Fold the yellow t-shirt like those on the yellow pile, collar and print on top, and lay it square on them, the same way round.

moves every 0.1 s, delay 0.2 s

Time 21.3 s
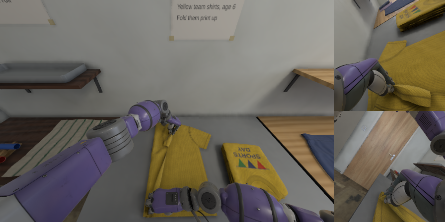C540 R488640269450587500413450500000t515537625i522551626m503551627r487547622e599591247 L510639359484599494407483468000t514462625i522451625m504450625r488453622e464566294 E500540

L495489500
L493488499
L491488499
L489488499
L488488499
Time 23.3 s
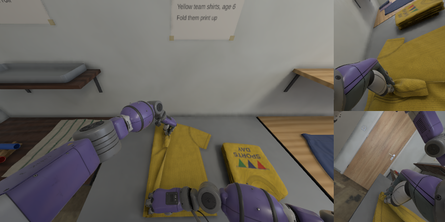C540 R488640269450587500413450500000t515537625i522551626m503551627r487547622e599591247 L503640359484599494407483468000t514462625i522451625m504450625r488453622e455567294 E500540

hold
L499496501
L497491501
L496485500
L494481500
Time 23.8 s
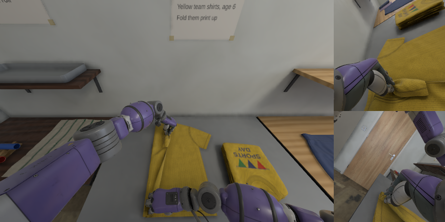C540 R487640269450587500413450500000t515537625i522551626m503551627r487547622e599591247 L503639359484599494407483468000t514462625i522451625m504450625r488453622e455567294 E500540

L492479500500500499500
L490479501
L488481501500500499500
L486483500500500498500
L483485500500500498500
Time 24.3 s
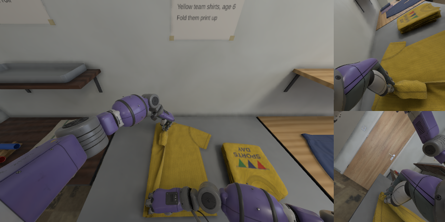C540 R487640269450587500413450500000t515537625i522551626m503551627r487547622e599591247 L498628359485599495407484468000t514462625i522451625m504450625r488453622e444564295 E500540

L481486501e480493498
L480488500501500499500e479493498
L479491500501500498500e480496496
L477494500500500498500e482499495
L477496500500500498500e483500495
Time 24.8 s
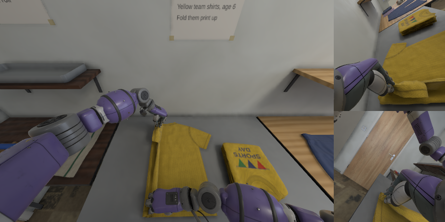C540 R488640269450587500413450500000t515537625i522551626m503551627r487547622e599591247 L488621359488599496406488468000t514462625i522451625m504450625r488453622e432561294 E500540

L477498500500500498500
L479499500
L484500500500500499500
L489500500
L497500500
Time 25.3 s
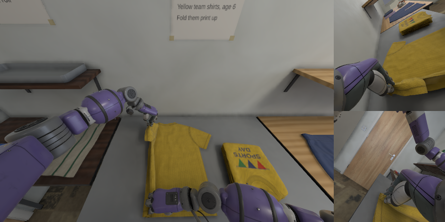C540 R488640269450587500413450500000t515537625i522551626m503551627r487547622e599591247 L477620359491600497406491467000t514462625i522451625m504450625r488453622e425561291 E500540

L505500500
L511500500
L515500501500500501500
L517500501500500502500
L519501500499500502500
